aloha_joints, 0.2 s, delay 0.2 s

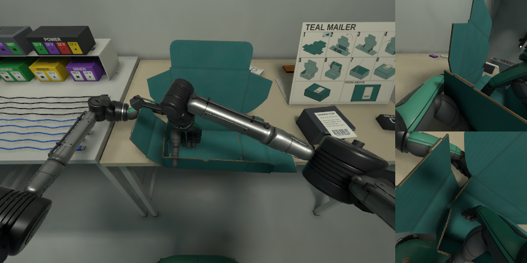R joints 63 12 -69 93 45 -101 80, 438 51 826, -43 7 -90, 88 -18 -43, 96, tips 15 -13 123, 21 106 124, 4 105 125, -13 107 122, -28 104 102. L joints 42 25 -24 61 105 -75 -29, 541 101 831, -42 -73 -54, -77 60 -21, 96, tips 15 13 123, 21 -109 123, 3 -107 125, -13 -106 122, -28 -104 103. Torso joints 232. Base. Head 0 42. Camera 142 0 1279, 64 0 -77, 0 -100 0
[0.730, 0.438, -0.421, 1.070, 1.838, -1.309, -0.503, 1.00, 0.015, 0.013, 0.123, 0.021, -0.109, 0.123, 0.003, -0.107, 0.125, -0.013, -0.106, 0.122, -0.028, -0.104, 0.103, 1.108, 0.216, -1.206, 1.627, 0.781, -1.767, 1.392, 1.00, 0.015, -0.013, 0.123, 0.021, 0.106, 0.124, 0.004, 0.105, 0.125, -0.013, 0.107, 0.122, -0.028, 0.104, 0.102, 0.232, 0.000, 0.000, 0.000, 0.000, 0.734]

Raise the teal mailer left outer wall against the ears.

[0.786, 0.446, -0.471, 1.027, 1.839, -1.402, -0.314, 1.00, 0.016, 0.012, 0.123, 0.021, -0.104, 0.125, 0.004, -0.107, 0.125, -0.012, -0.106, 0.122, -0.028, -0.105, 0.102, 1.168, 0.203, -1.232, 1.520, 0.902, -1.730, 1.361, 0.90, 0.016, -0.005, 0.125, 0.021, 0.106, 0.124, 0.004, 0.107, 0.125, -0.013, 0.107, 0.122, -0.028, 0.104, 0.102, 0.232, 0.000, 0.000, 0.000, 0.002, 0.734]
